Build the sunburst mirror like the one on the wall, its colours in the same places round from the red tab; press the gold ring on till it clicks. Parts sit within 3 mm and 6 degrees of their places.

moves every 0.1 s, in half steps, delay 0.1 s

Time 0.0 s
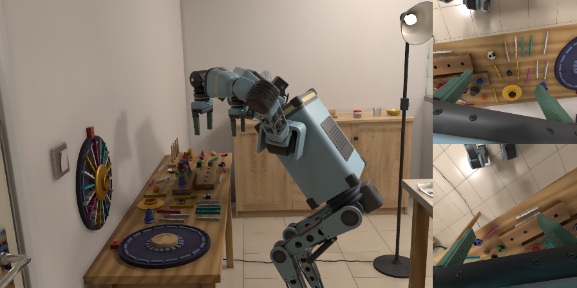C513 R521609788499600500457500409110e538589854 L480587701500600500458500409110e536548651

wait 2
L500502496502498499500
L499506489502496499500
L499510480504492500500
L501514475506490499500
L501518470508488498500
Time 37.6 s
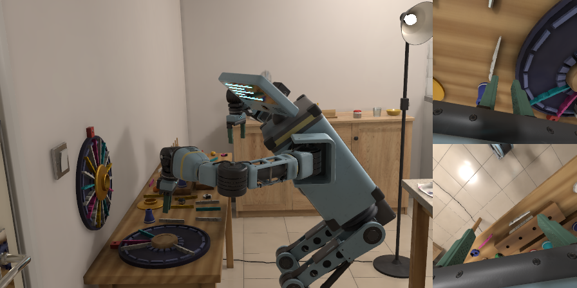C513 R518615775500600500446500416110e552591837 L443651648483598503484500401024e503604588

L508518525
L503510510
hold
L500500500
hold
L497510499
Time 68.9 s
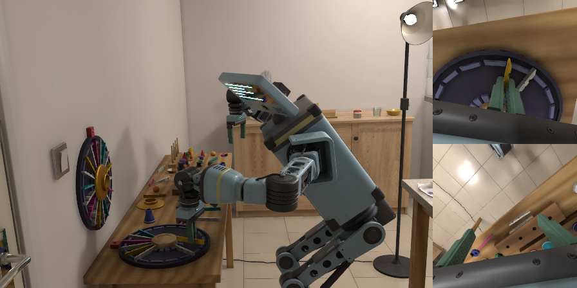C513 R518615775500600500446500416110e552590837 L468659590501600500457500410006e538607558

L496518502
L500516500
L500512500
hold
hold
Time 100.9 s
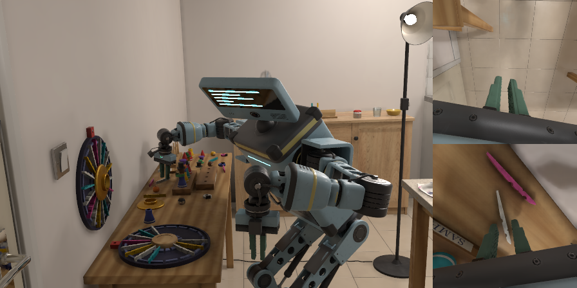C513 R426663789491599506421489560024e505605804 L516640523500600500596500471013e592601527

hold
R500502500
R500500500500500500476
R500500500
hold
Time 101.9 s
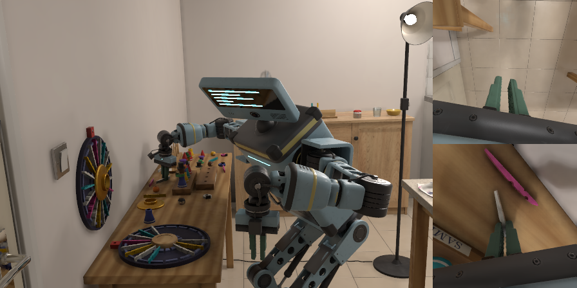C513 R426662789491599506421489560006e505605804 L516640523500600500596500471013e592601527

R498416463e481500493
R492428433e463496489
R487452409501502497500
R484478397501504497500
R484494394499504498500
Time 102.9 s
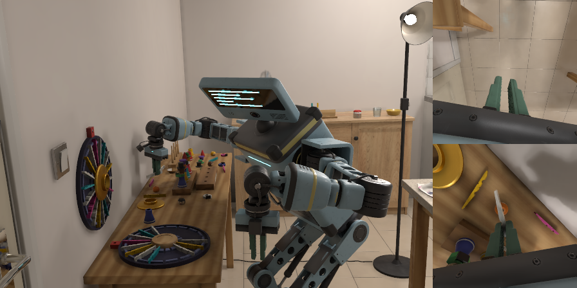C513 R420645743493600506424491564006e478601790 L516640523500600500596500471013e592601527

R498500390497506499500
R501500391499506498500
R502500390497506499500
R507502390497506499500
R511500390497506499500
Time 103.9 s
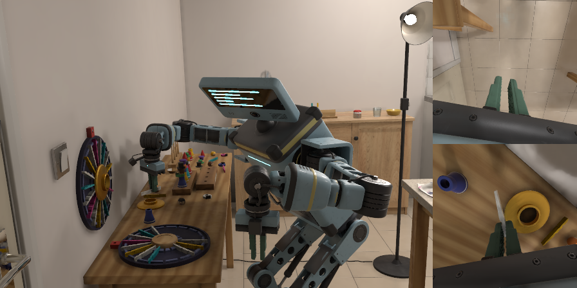C513 R425645686497600504432494573006e452597756 L516640523500600500596500471013e592601527

R543502400497506499500e478496422
R548498401497506499500e483488419
R554500405497506499500
R557498406497506499500
R560500409497506499500
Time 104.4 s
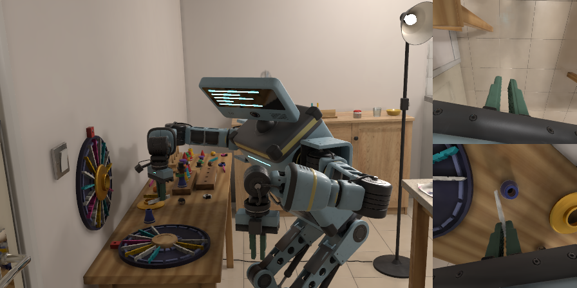C513 R439645656498600503437497578006e446595729 L516640523500600500596500471013e592602527

R563500410499506498500
R563502410499506498500
R563502410497504499500
R561506411497504499500e516496414
R558524417497504499500e519504420
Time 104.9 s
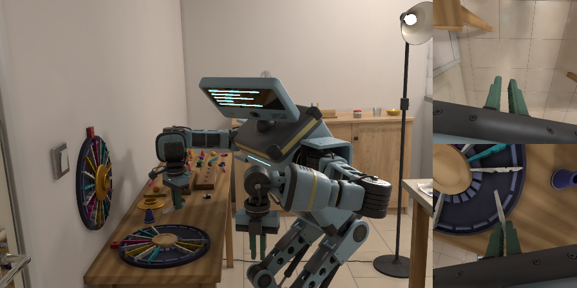C513 R456645632499600501441498581006e449595705 L516640523500600500596500471013e592602527

R551542426497504499500
R533550453
R514544478
R502528495
hold
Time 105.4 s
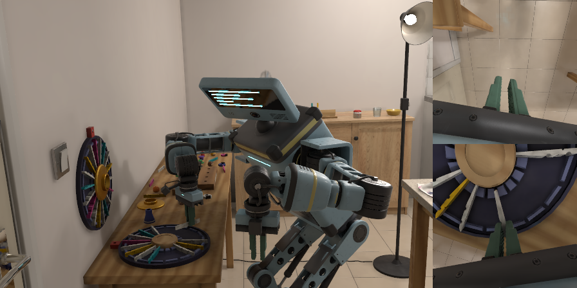C513 R465655618500600500443500582006e452600694 L516640523500600500596500471013e592602527

hold
hold
R501508497500502500500
R501518497
R498522496
R496520495
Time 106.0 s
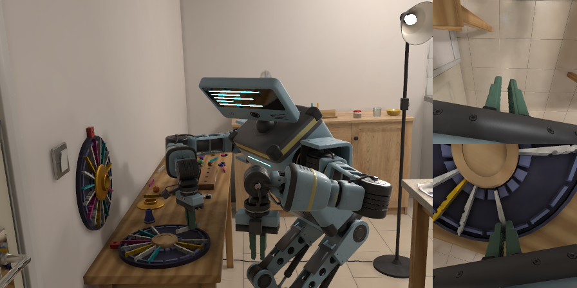C513 R465658618500600500444500583006e452602693 L516640523500600500596500471013e592602527

R498518496
R500516500
R501510502
R500506500
hold
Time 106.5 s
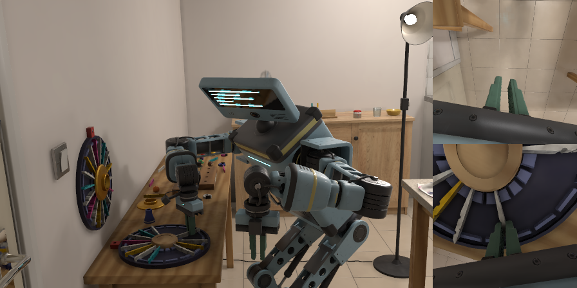C513 R465662617500600500444500583006e452604693 L516640523500600500596500471013e592602527

hold
hold
R500500500500500500510
R500500500500500500507
hold
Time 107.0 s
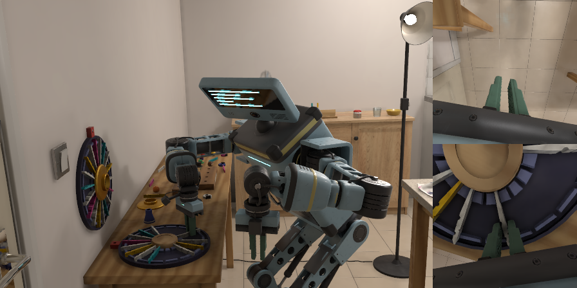C513 R465663617500600500444500583013e452604693 L516640523500600500596500471013e592602527

hold
R500490500
R500470500
R499442503498498501511
R499416507498496501500
R496402520498494501500
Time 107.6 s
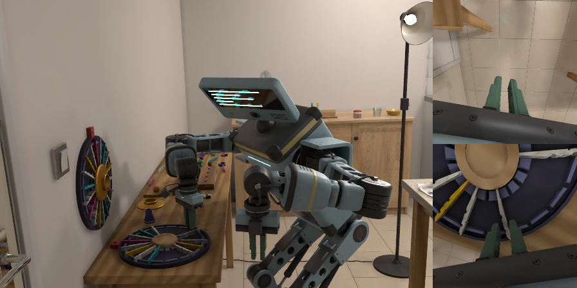C513 R465654618500600499443500582023e452601693 L516640523500600500596500471013e592602527

R495402536499492503500
R491410555497492504500
R488422572497492504500
R486438587497492504500
R487454593499490503500e491476591
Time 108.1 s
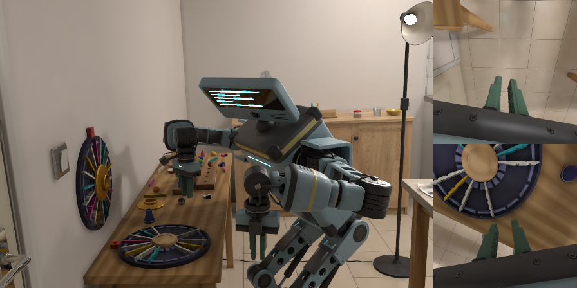C513 R462628634496600496437501577024e449587710 L516640523500600500596500471013e592602527

R485466598499490503500e494484598
R485476603497490504500e499496607
R484486605497488504500e504506609
R484492605497488504500e511512610
R484496605497488504500e520514615
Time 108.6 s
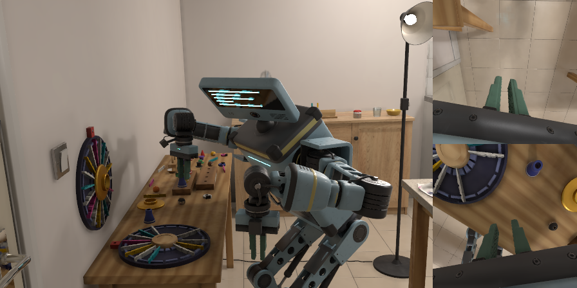C513 R458622662493599492429500570024e449586739 L516640523500600500596500471013e592602527

R487500606495488504500
R489500605495486504500
R490500607496486502500
R491500606495486503500
R493500605495488504500
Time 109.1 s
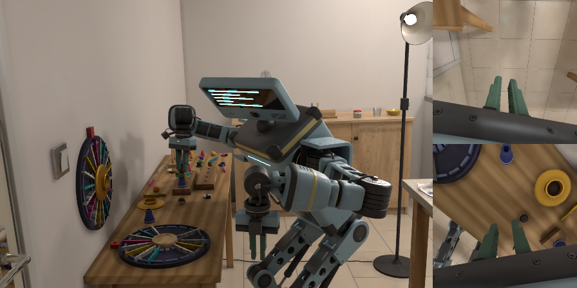C513 R455622691490599486420501561024e461593771 L516640523500600500596500471013e592602527

R498500606495488504500
R499498605495486503500
R502498606495486503500
R505500607495486504500
R507500606495484504500
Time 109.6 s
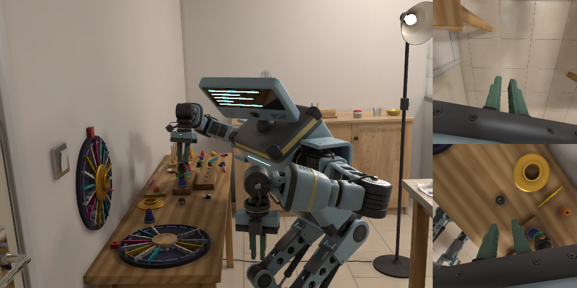C513 R455622720489597480413500550024e487600796 L516640523500600500596500471013e592602527

R509500607495484503500e611524555
R511498606493486503500
R515498604493486503500
R519500604495486503500
R521500603495484503500
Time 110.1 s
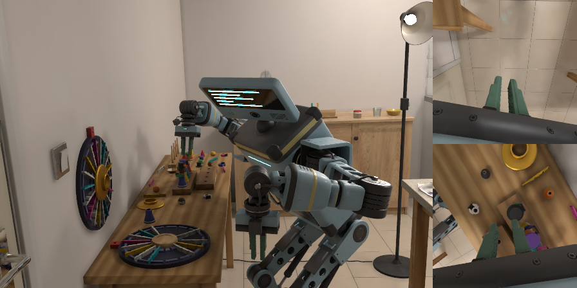C513 R459622749489595472407500538024e516606807 L516640523500600500596500471013e592602527

R525500603495484503500e588510507
R529500601494486501500e588490502
R532500602494486501500e588470498
R533500600495486503500e581456492
R536500598495486503500e574452489
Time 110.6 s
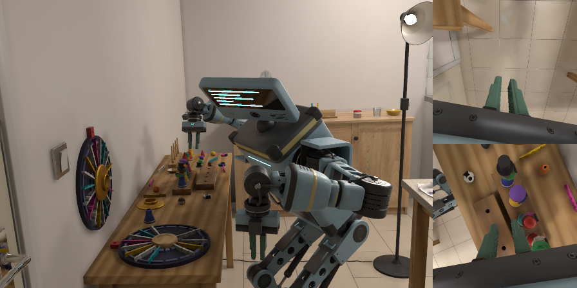C513 R466622774491593465403501526024e536605808 L516640523500600500596500471013e592602527

R541498598495486503500e562454486
R543498599494486501500e545468487
R546500595494486501500e534470488
R546502595494488501500e523464489
R548502595496488500500e514464491
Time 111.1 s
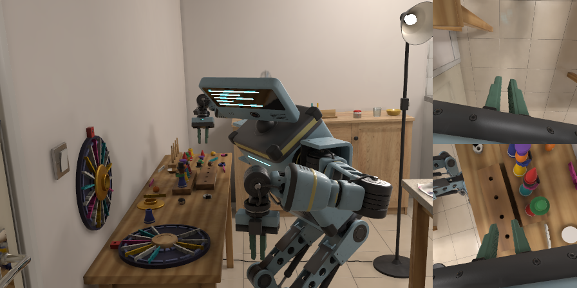C513 R478621803495591458401500513024e552592804 L516640523500600500596500471013e592602527

R548508595496488500500e505460491
R550514594496488500500e494454492
R550526589496488500500e487454491
R551540582496490502500e480466496
R549560565496490502500e482484500
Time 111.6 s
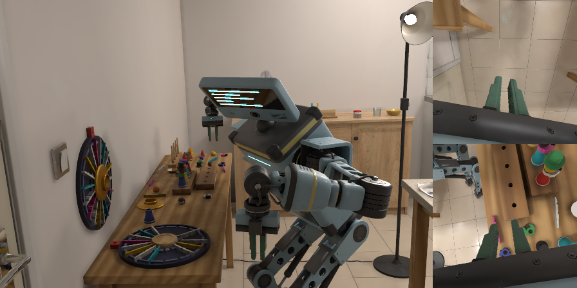C513 R492627828499588453400500503024e550581802 L516640523500600500596500471013e592602527

R547580542497490499500e491506504
R536594514497492499500e505526506
R524598486497492499500
R514586473497492499500
R507562472
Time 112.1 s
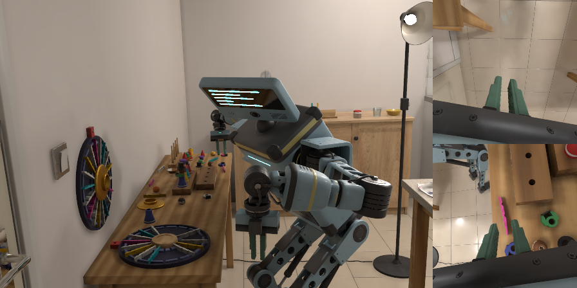C513 R501650830503587450400500495024e551587803 L517640523500600500596500471013e592602527

R502536481500498500500
R502514490
hold
hold
hold
R499516489
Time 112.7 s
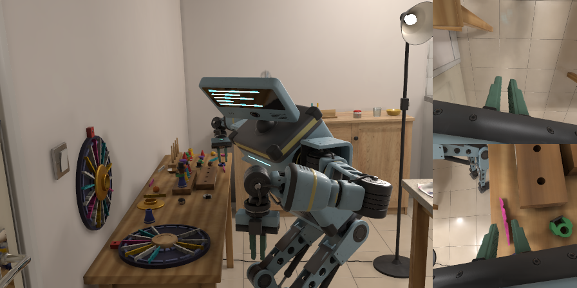C513 R501655827504587450400500494024e553588803 L516640523500600500596500471013e592602527

R503534479501500502500
R502538477
R501534479
R502524486
R502514490
